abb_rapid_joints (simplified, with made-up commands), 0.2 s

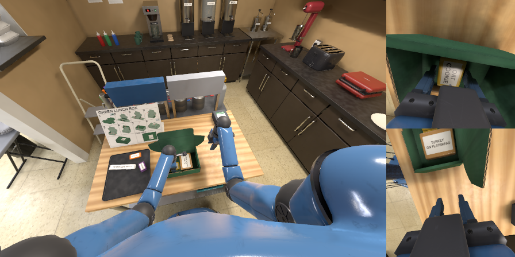R joints 5 12 101 11 -113 -90, 497 -212 164, 1 17 -99, 100 -1 0, 38. L joints -23 10 77 0 -87 112, 464 55 16, 0 0 -100, 100 -1 0, 67. Torso joints 798. Base. Camera 104 -14 896, 60 -12 -79, -19 -98 0
T_ROB_R: MoveAbsJ [4.7,11.8,101.2,10.7,-113.1,-89.8], v10, fine, tool0;
T_ROB_R: g_MoveTo 38.1;
T_ROB_L: MoveAbsJ [-22.7,10.1,77.1,0.0,-87.2,112.4], v10, fine, tool0;
T_ROB_L: g_MoveTo 67.1;
Set_torso [797.8];
Set_base [0.0,0.0,0.0];

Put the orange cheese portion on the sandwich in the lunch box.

T_ROB_R: MoveAbsJ [4.7,11.8,101.3,10.7,-113.2,-89.8], v10, fine, tool0;
T_ROB_L: MoveAbsJ [-22.7,9.5,83.8,0.0,-93.3,112.3], v150, fine, tool0;
Set_base [0.0,0.1,0.0];
